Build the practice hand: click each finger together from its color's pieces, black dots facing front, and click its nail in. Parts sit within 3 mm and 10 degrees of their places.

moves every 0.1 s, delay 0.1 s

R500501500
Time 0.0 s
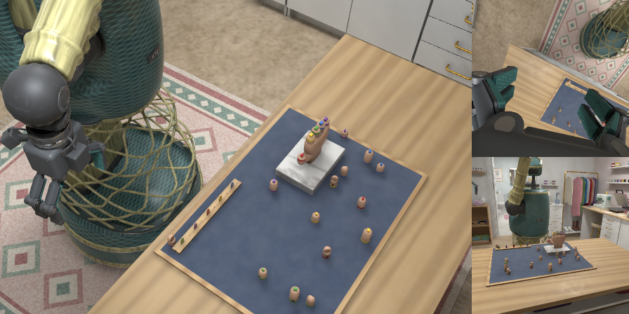C552 R430699385501600500542499591112e447620503

R500501500
R501504499501500501500
R502510497501501502500e497499493
R504517495502501503500e493497489
R505523494503501504500e492497484
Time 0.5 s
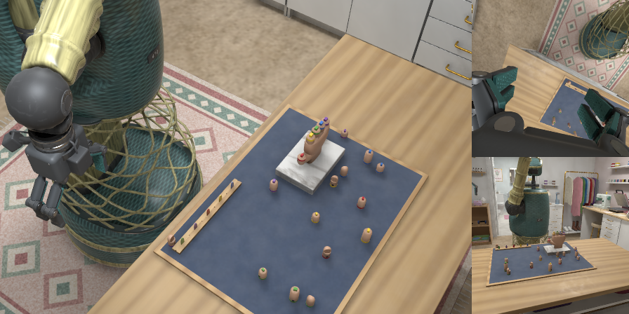C552 R431701385499600501543499591112e446620502

R508528492504501505500e491498480
R511532491504501505500e489498475
R513536490503501505500e487498473
R516539491503500505500e485498470
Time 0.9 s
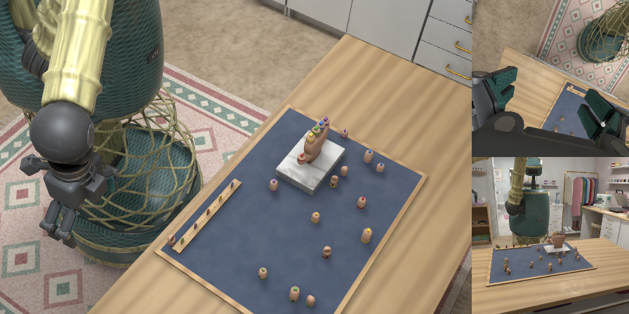C552 R434712381492599507544497590112e443619493

R520540492502500505500e484499468
R525541492501499505500e482500467
R529540494500498503500e480502465
R532538496499498502500e479503466
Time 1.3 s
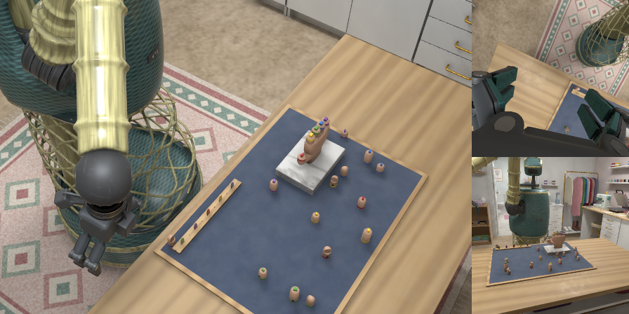C552 R443730378484598511544498590112e436619478

R535535498498497500500e479503466
R539532499498497498500e478504466
R541528501497497496500e477505467
R542524503497498495500e477506470
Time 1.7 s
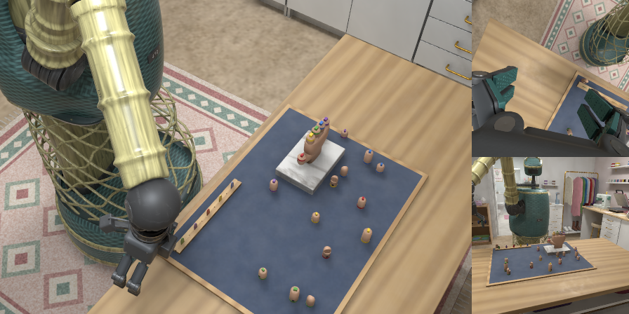C552 R458745376482598508541500591112e429621463

R541518505497498494500e478507472
R540513506497498493500e479506475
R537509506497498492500e481506478
R532506506497499493500e483506481
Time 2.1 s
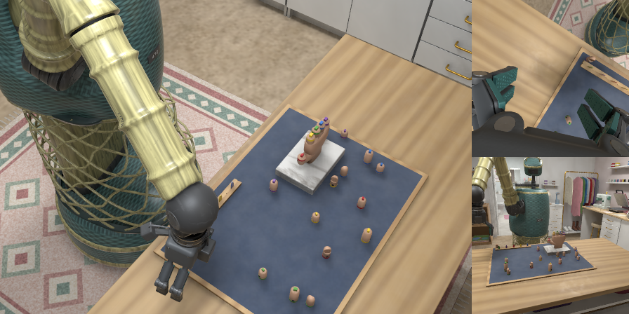C552 R476754378489599504538501593112e421624451

R527503506498500494500e485505484
R522502505499500494500e488504487
R515501504499499495500e491503491
R508501502e494502495
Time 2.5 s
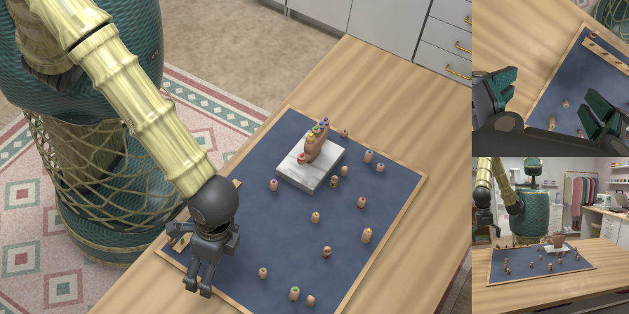C552 R488755381498600501537500593112e415626444

hold
hold
R500500501
hold
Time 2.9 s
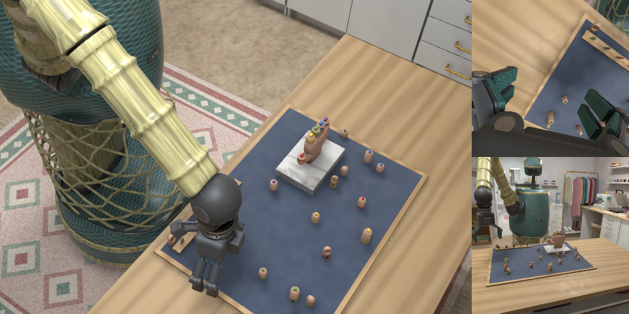C552 R491755381500600500536500593112e414627442

hold
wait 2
R500502501
hold
hold
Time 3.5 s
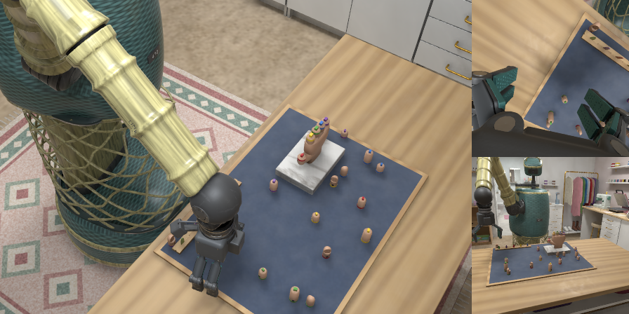C552 R491755381500600500536500593112e414627442

hold
R508498500500500500460
R518496499500500500460
R536500497500498500460
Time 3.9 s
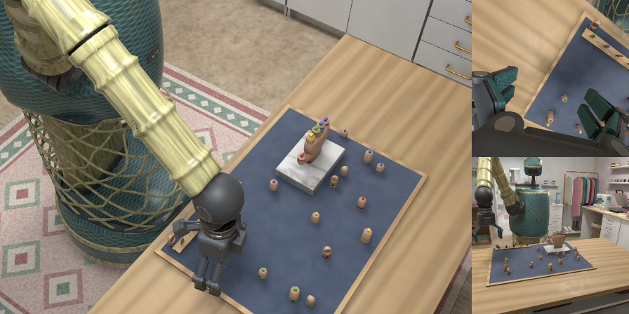C552 R493754381500600500537500593106e415627442

R552506495500495500460
R562512494500493500460
R563515494500492500460
R557516495500492499471
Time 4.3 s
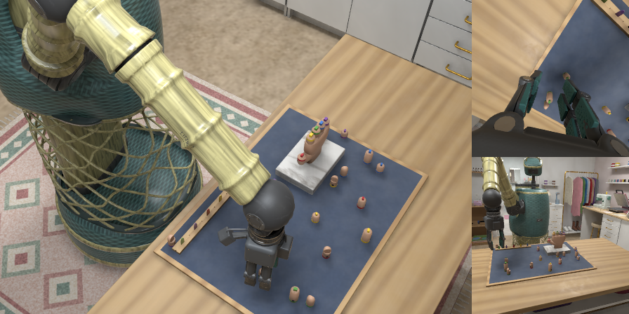C552 R516757379499600500529500596030e430634439

R550517496499493499500
R536517497499496499500
R524517499500498499500
R511514499
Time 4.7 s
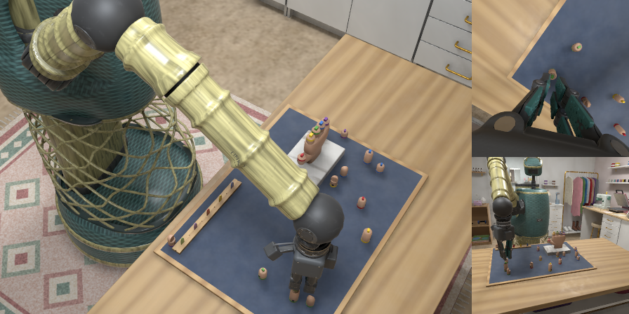C552 R534765377499600500521500598013e446646435

R503511499
R500507500
R500504501
hold
